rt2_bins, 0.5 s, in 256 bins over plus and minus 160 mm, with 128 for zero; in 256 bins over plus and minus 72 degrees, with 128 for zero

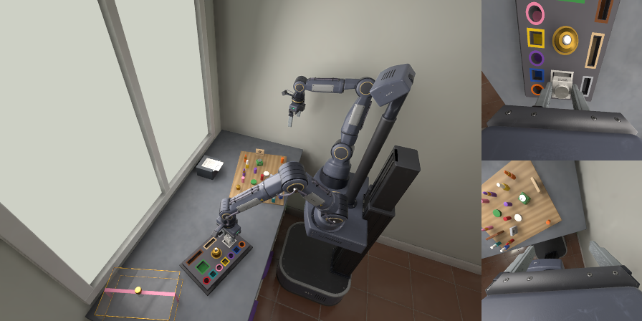R 360 -303 308, 0 0 -100, -21 -98 0, 110. L 479 408 72, 1 0 -100, 93 -36 0, 37. Base. Camera 211 963 1169, 26 -67 -70, -93 -36 0

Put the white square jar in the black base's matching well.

0 128 128 128 128 128 128 0 128 129 109 128 128 128 254 128 128 128
